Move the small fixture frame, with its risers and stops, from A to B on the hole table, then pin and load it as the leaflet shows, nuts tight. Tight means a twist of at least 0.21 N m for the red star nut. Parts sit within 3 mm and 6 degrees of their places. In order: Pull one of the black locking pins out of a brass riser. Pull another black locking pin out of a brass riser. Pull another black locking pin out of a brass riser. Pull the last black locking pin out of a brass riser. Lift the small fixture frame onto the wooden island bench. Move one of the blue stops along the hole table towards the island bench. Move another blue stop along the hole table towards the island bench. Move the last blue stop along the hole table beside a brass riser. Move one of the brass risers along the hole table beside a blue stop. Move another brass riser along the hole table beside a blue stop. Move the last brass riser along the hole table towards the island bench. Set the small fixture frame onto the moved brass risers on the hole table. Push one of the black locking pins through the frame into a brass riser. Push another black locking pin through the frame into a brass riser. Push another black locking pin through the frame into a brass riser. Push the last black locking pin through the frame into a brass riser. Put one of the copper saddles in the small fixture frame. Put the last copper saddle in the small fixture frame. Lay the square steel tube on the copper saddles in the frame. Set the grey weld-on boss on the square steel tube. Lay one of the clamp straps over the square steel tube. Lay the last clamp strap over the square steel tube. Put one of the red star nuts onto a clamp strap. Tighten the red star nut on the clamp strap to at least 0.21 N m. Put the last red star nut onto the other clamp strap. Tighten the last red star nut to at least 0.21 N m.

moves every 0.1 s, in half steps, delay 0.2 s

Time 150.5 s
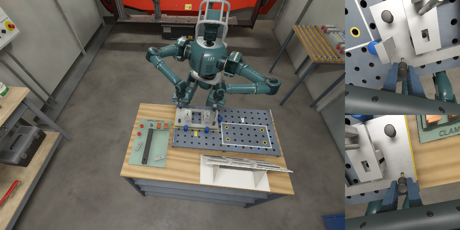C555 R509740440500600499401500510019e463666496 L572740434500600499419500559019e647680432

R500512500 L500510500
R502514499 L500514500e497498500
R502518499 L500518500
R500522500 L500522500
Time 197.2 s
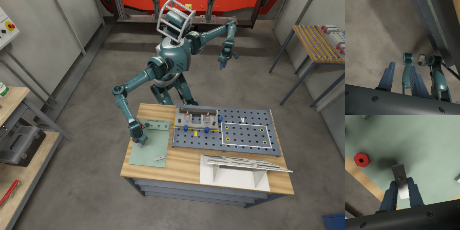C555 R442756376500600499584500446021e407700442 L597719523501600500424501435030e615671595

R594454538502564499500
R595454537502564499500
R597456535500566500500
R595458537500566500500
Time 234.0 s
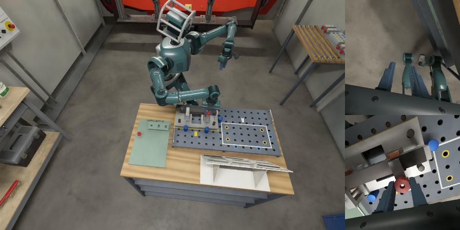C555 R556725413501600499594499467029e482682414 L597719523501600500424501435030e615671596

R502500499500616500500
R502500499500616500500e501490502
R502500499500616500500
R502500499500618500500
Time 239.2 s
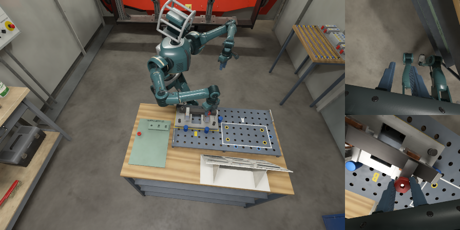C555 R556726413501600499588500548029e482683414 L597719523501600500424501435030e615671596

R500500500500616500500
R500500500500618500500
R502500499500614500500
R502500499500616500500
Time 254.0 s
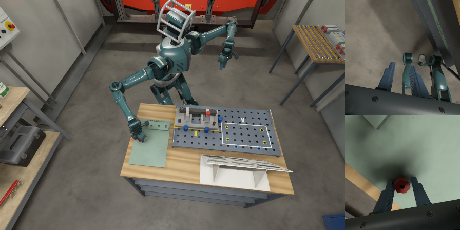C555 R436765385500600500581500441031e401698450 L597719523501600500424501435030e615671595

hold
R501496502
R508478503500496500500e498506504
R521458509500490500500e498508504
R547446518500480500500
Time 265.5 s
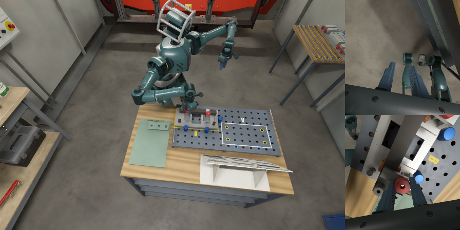C555 R522725417500600499539499408029e448681416 L597719523501600500424501435030e615671595

R500500500500614500500
R500500500500616500500
R500500500500616500500
R500500500500614500500e498494501
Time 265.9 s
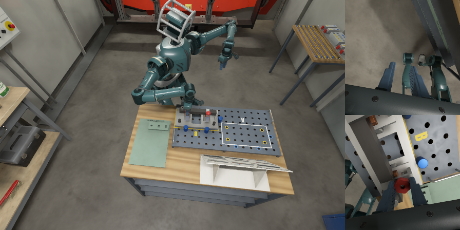C555 R522725417500600500468500405029e448680416 L597719523501600500424501435030e615671595

R500500500500616500500
R500500500500616500500
R500500500500614500500
R500500500500614500500e498494501
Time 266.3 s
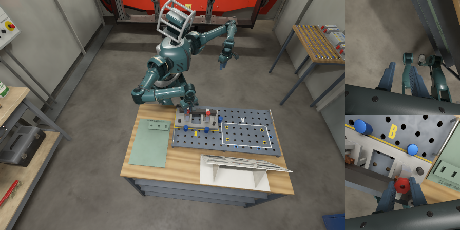C555 R522725417500600500409500459029e447679416 L597719523501600500424501435030e615671595

R500500500500616500500
R500500500500616500500
R500500500500614500500e497490503
R500500500500614500500
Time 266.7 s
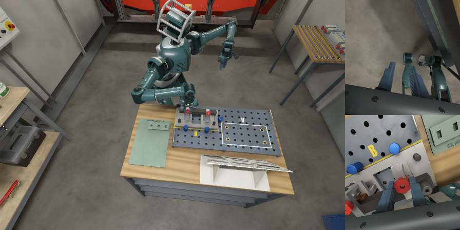C555 R522725417501600500408501540029e447679416 L597719523501600500424501435030e615671595

R500500500498606501500
R500500500500568500500
R500500500500528500500
hold
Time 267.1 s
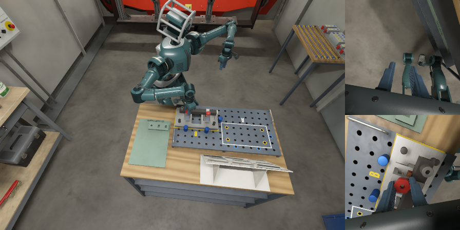C555 R522726417500600499461501592029e447677416 L597719523501600500424501435030e615671595

hold
R500500500500454500510
R500500500500408500507
R500500500500386500500
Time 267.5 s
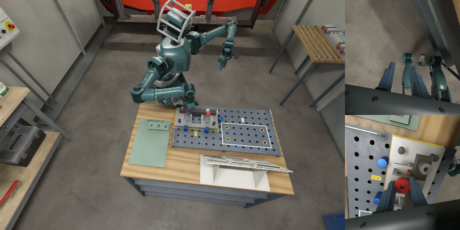C555 R522726417501600500464501593029e447677416 L597719523501600500424501435030e615671595

R500500500500386500500e500500500
R500500500500386500500
R500500500500386500500
R500500500500386500500
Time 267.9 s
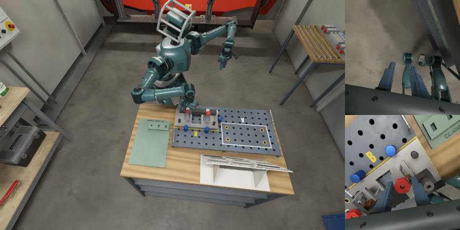C555 R522725417501600500404501529036e447678416 L597719523501600500424501435030e615671595

R500500500500384500500
R500500500500386500500e500500500
R500500500500386500500
R500500500500386500500
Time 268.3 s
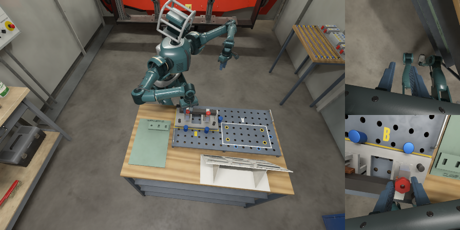C555 R522726417500600500409500458036e447680416 L597719523501600500424501435030e615671595

R500500500500384500500
R500500500500384500500e497502500
R500500500500384500500
R500500500500386500500
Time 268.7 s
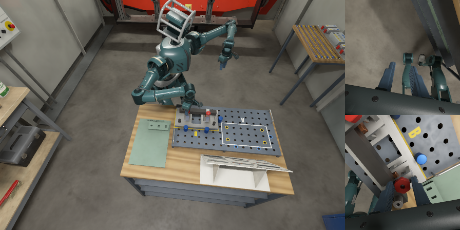C555 R522725417500600499469500405036e448680416 L597719523501600500424501435030e615671595

R500500500500386500500
R500500500500386500500e500500500
R500500500500386500500
R500500500500384500500
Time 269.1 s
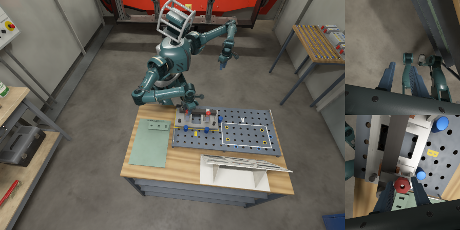C555 R522725417500600499549499413036e448681415 L597719523501600500424501435030e615671595

R500502500500384500500
R500500500500386500500e500502500
R500500500501386502500
R500500500501386502500
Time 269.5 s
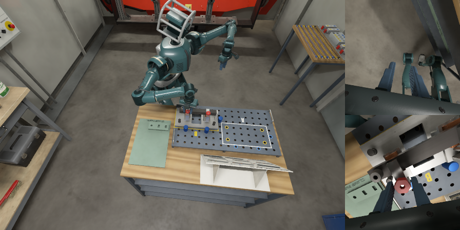C555 R522726417501600499597499477036e448682415 L597719523501600500424501435030e615671595

R500500500500386500500e500500500
R500500500500384500500
R500498500500400500464
R500500500500478500500
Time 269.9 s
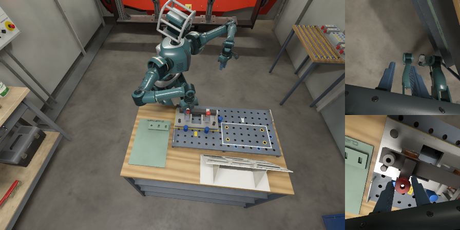C555 R522726417500600499583500556036e448682415 L597719523501600500424501435030e615671596

R500500500500562500500
R500502500500604500500e498494501
R500502500500614500500
R500502500500614500500
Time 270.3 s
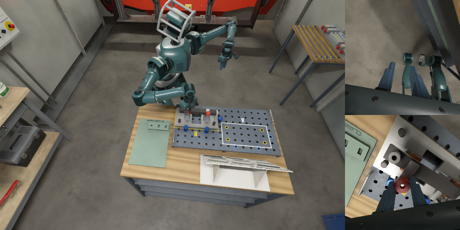C555 R522725417500600499584500555028e448683415 L597719523501600500424501435030e615671595

R500502500500614500500
R500502500500616500500e498492501
R500502500500616500500
R500502500500616500500
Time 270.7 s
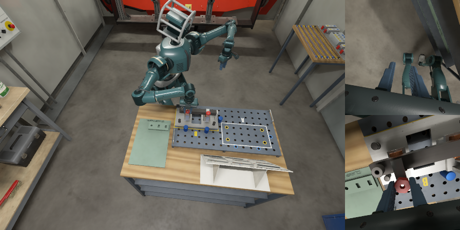C555 R522726417500600499597500477028e448682415 L597719523501600500424501435030e615671595

R500502500500616500500
R500502500500614500500
R500502500500616500500e501492502
R500502500500614500500
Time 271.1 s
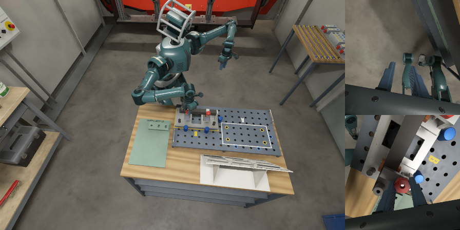C555 R522726417500600499548499412028e448681415 L597719523501600500424501435030e615671595

R500502500500616500500
R500502500500614500500
R500502500500616500500
R500502500500616500500e497490503
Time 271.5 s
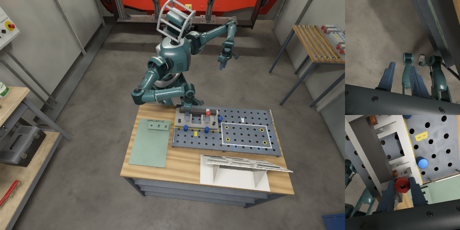C555 R522726417500600500469500405028e447680416 L597719523501600500424501435030e615671595

R500502500500616500500
R500502500500616500500
R500502500500614500500
R500502500500614500500
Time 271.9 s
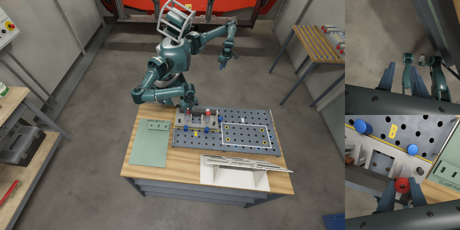C555 R522726417501600499409500459028e447679416 L597719523501600500424501435030e615671596

R500502500500616500500
R500502500500616500500e498492501
R500502500500616500500
R500502500500616500500
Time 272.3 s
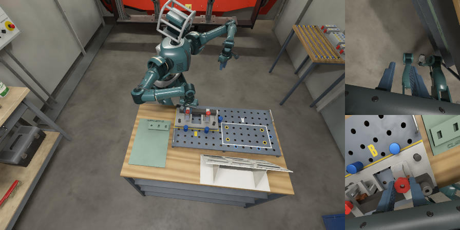C555 R522726417500600499412501548028e447678416 L597719523501600500424501435030e615671595

R500502500500606500500
R500502500500568500500
R500502500500528500500
hold
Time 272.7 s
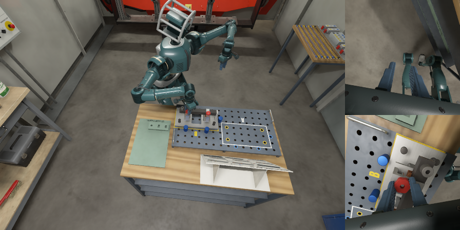C555 R522726417500600499462501592028e447678416 L597719523501600500424501435030e615671595

hold
R500500500500454500510
R500500500500408500508e498496501
R500500500500386500500
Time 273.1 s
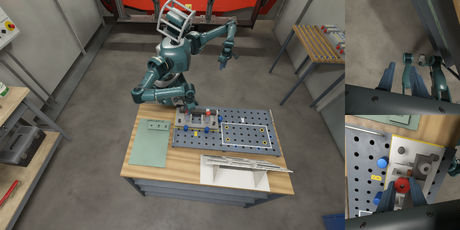C555 R522726417500600499465501593028e447678416 L597719523501600500424501435030e615671595

R500500500500384500500
R500500500500386500500
R499500498500384500500
R500500500500386500500e500500500
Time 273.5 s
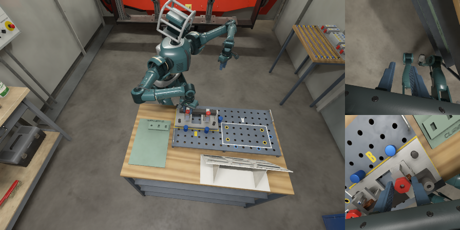C555 R522726417500600500408500539036e447678416 L597719523501600500424501435030e615671596

R500500500500386500500
R500500500500384500500
R500500500500386500500
R500500500500386500500
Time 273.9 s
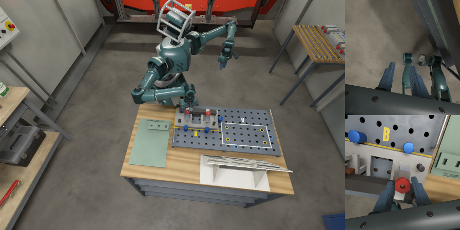C555 R522726417500600499409500459036e447679416 L597719523501600500424501435030e615671595

R500500500500384500500e497502500
R500500500500384500500
R500500500500386500500
R500500500500386500500e500500500
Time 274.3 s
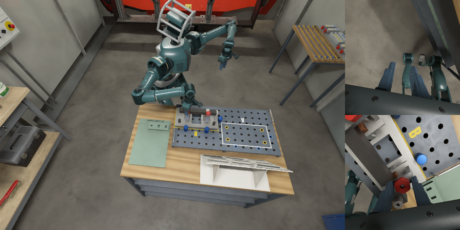C555 R522726417500600499469499405036e448680416 L597719523501600500424501435030e615671595

R500500500500386500500
R500500500500386500500
R500502500500384500500
R500500500500386500500
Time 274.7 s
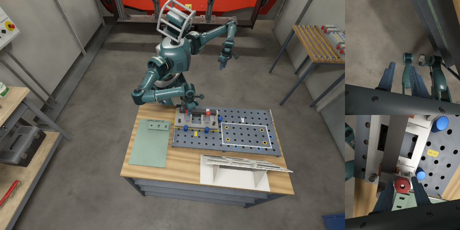C555 R522726417500600499549499413036e447681416 L597719523501600500424501435030e615671595

R500500500501384502500e500498500
R500500500501384502500
R500500500500386500500
R500500500500386500500
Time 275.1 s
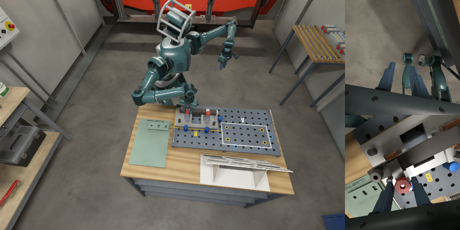C555 R522726417500600499597500476036e448682415 L597719523501600500424501435030e615671595

R500500500500386500500
R500500500500386500500e500500500
R500500500500400500464
R500500500500476500500
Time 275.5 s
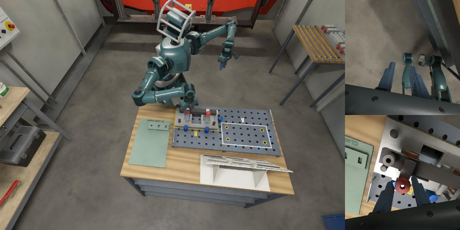C555 R522726417500600499583500556036e448683415 L597719523501600500424501435030e615671596

R500500500500558500500
R500500500500606500500e498494501
R500500500500616500500
R500500500500618500500
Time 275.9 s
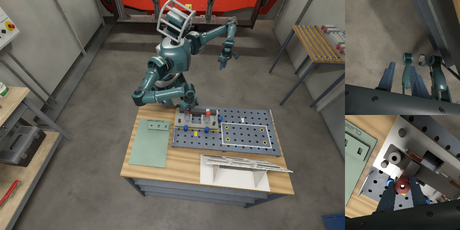C555 R522726417501600499583500556028e448683415 L597719523501600500424501435030e615671595

R500500500500616500500
R500500500500614500500e498492501
R500500500500614500500
R499500498500614500500
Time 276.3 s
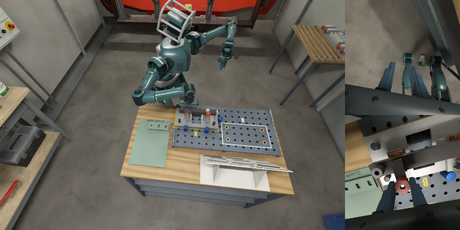C555 R522726417501600499597499476028e448682415 L597719523501600500424501435030e615671595

R499500498500614500500
R499500498500616500500
R499500498500616500500e498494501
R500500500500614500500
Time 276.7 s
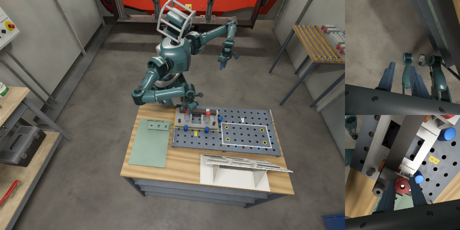C555 R522726417500600499539499408028e448681415 L597719523501600500424501435030e615671595

R500500500500614500500
R500500500500614500500
R500500500500614500500e498494501
R500500500500616500500
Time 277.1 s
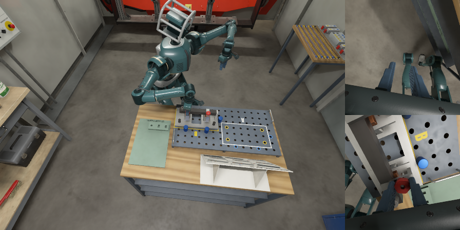C555 R522726417500600500469500405028e448680416 L597719523501600500424501435030e615671595

R500500500500616500500
R500500500500616500500
R500500500500614500500e498494501
R500500500500614500500
